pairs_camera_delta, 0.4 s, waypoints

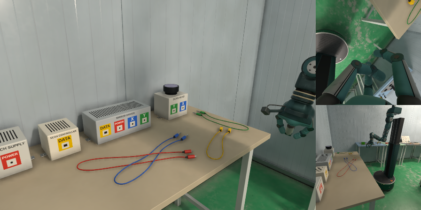R 446 103 775, 16 71 68, 62 -61 49, 35, tips 0 30 106, 21 12 152, -21 12 152. Base. Camera 1324, 0 -94 -33

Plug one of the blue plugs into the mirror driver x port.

position x=+59 y=-38 z=+73 rotation rx=+0.9 ry=+19.1 rz=-7.5 grip=-1 thumb thumb_x=+0 thumb_y=+0 thumb_z=+0 index index_x=+0 index_y=+0 index_z=+1 middle middle_x=+0 middle_y=+0 middle_z=+1
